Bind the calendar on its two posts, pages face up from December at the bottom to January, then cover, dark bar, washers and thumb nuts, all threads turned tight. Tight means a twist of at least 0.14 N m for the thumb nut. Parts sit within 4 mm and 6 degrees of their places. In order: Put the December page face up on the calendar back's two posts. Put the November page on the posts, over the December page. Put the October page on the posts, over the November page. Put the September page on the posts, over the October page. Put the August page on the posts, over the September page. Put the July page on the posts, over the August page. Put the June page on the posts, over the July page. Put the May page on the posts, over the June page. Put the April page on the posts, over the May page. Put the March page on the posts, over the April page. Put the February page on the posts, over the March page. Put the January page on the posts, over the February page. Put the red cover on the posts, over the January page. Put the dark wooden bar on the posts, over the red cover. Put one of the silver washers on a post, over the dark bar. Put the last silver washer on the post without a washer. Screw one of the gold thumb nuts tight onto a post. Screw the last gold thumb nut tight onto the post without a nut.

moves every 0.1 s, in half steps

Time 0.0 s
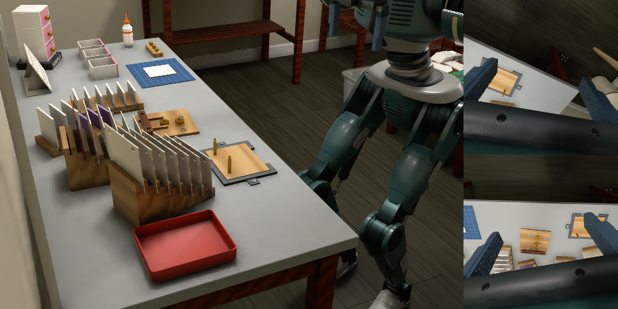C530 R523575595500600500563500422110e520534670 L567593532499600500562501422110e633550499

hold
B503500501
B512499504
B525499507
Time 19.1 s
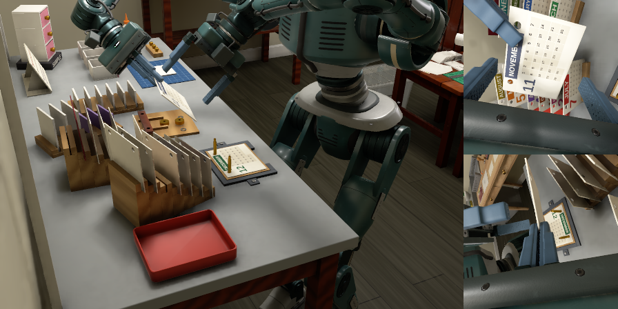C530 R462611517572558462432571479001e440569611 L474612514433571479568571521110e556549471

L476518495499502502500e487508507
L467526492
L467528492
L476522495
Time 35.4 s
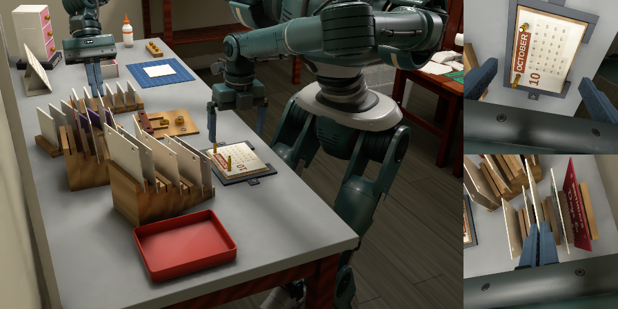C530 R427620518521582446406500465001e442567619 L502648524496600499592504539110e549565469

R513406498502502494500 L487412496490506532500
R526430498502502486500 L479418494490504532500e532442499
R541460496503502476500 L466424489488504532500e525446506
R554484496506502468500 L452428485488504532500e521456506
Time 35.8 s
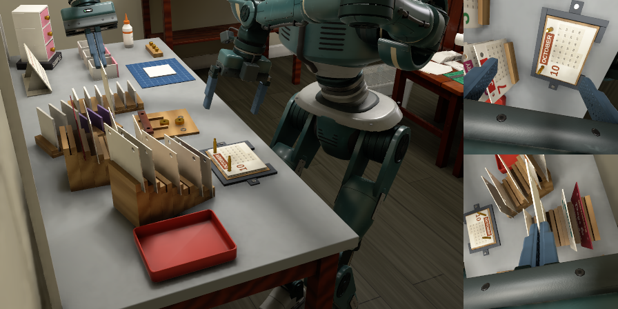C530 R432602518528580447407510466001e443562618 L497628522470595491589531534110e555553469

R564502497509504465500 L439434479488506532500e517470505
R570510497509504463500 L430438476487506534500e510476507
R572514497510502461500 L426440475487504534500
R570514497512502460500 L427446478488504532500
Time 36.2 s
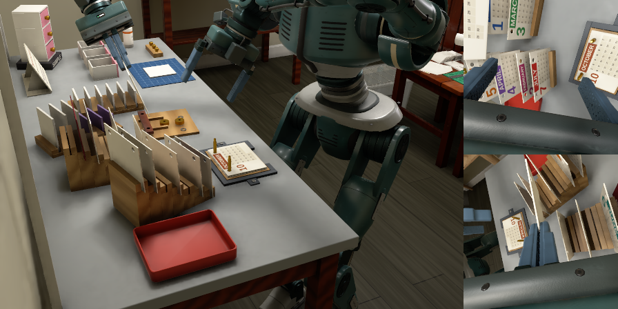C530 R446603518547574452412536470001e442564617 L484615518449584484580554527110e558547471

R570514497514502460500 L441470482488504532500
R568514496516502463500 L457496485489502530500
R555524498516500463500 L477510493492502519500
R535532500514500467500 L492508498495502509500
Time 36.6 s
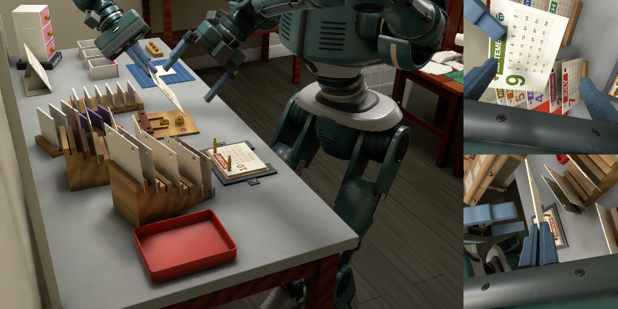C530 R460607517565564459425562476001e441567613 L474611514433572479568570521110e556548471

R516528501510500476500
R506516502505498489500 L500502500500500500500
hold
R500502500500500500500
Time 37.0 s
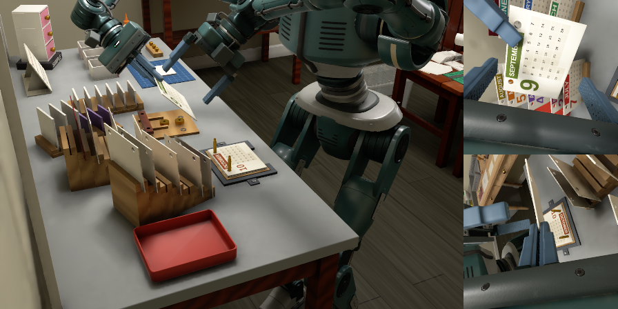C530 R462611517572558462432571479001e440570611 L474612514432571479568571521110e556548471

hold
hold
L490508499
L476518497
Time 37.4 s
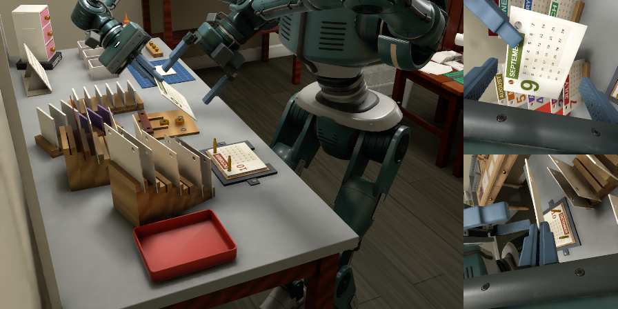C530 R462611517572558462432571479001e440570611 L474612514433571479568571521110e556549471

L466528494499500502500
L467528492
L478520495
L490510497
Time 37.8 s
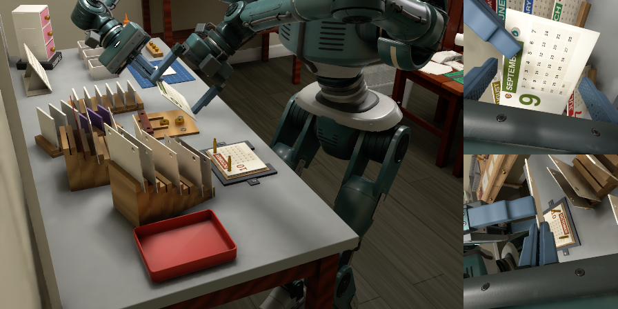C530 R462611517572558462432571479001e440570611 L467618513432570479567571520110e552553472

hold
hold
L499500502500500500485
hold
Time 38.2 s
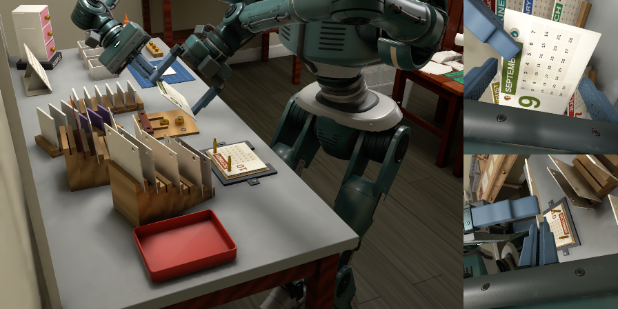C530 R462611517572558462432571479001e440570611 L467618513432570479567571520108e551554472

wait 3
L500500500500500500494
hold
hold
R500500500500500500515
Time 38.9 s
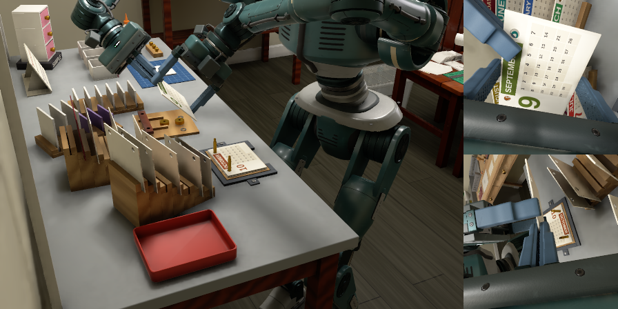C530 R462611517572558462432571479002e440570611 L467618513432570479567571520099e551554472

hold
hold
hold
R492492504
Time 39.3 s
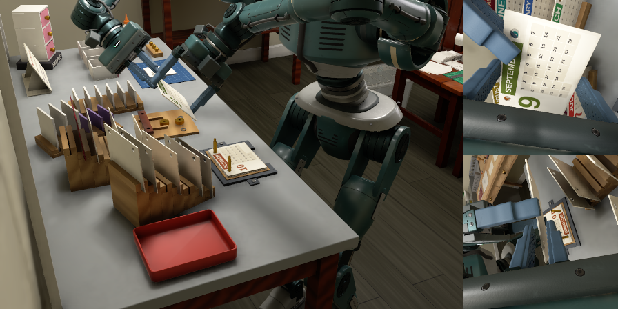C530 R462611517572558462432571479016e440570611 L467618513432570479567571520099e551554472

R477478514
R468458515496498505500e505482510
R472440510490494514500e507472511
R478442491484490524500 L510492503502500494500
